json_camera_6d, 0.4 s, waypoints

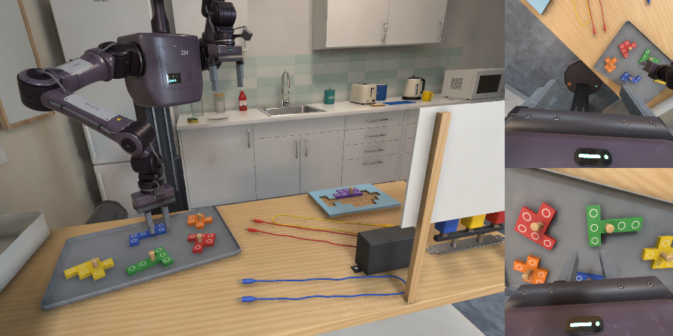R -282 177 846, 5 94 34, -78 25 -58, 36. L -80 -276 929, 5 94 35, -62 30 -72, 110. Base. Camera 538, -5 -94 -35
{"right": {"position": [-0.282, 0.177, 0.846], "rotation": [0.629, 0.239, -0.740, -0.776, 0.252, -0.578], "gripper": 0.036}, "left": {"position": [-0.080, -0.276, 0.929], "rotation": [0.780, 0.182, -0.599, -0.624, 0.304, -0.720], "gripper": 0.110}, "base": [0.000, 0.000, 0.000]}

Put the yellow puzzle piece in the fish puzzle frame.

{"right": {"position": [-0.423, 0.208, 0.789], "rotation": [0.745, 0.197, -0.637, -0.665, 0.292, -0.687], "gripper": 0.036}, "left": {"position": [-0.079, -0.276, 0.929], "rotation": [0.780, 0.182, -0.599, -0.624, 0.304, -0.720], "gripper": 0.110}, "base": [0.000, 0.000, 0.000]}
